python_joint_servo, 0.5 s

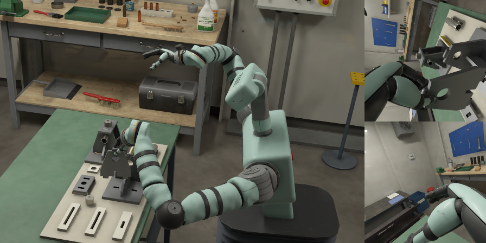R joints 125 92 -68 127 -158 109 -70, 531 -266 403, 85 33 -41, 40 -91 11, 81, tips 13 -10 103, 18 89 104, 3 90 105. L joints 83 56 -35 104 104 -81 -8, 587 91 208, 54 -2 -84, -9 99 -8, 3, tips 14 -33 105, 18 -48 105, 4 -48 105. Torso joints 162. Base. Camera 269 1644 1241, 5 -87 -49, -99 -9 6
right.servo_j([2.175, 1.613, -1.180, 2.212, -2.765, 1.903, -1.219])
right.gripper.move(0.081)
right.move_thumb(0.013, -0.010, 0.103)
right.move_index(0.018, 0.089, 0.104)
right.move_middle(0.003, 0.090, 0.105)
left.servo_j([1.454, 0.970, -0.612, 1.807, 1.818, -1.422, -0.139])
left.gripper.move(0.003)
left.move_thumb(0.014, -0.033, 0.105)
left.move_index(0.018, -0.048, 0.105)
left.move_middle(0.004, -0.048, 0.105)
torso.move(0.162)
base.move(0.000, 0.000, 0.000)

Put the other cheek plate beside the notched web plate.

right.servo_j([2.175, 1.614, -1.180, 2.213, -2.766, 1.904, -1.218])
left.servo_j([1.415, 0.914, -0.593, 1.831, 1.939, -1.414, -0.322])
left.gripper.move(0.000)
left.move_thumb(0.014, -0.049, 0.098)
left.move_index(0.017, -0.039, 0.101)
left.move_middle(0.004, -0.042, 0.102)
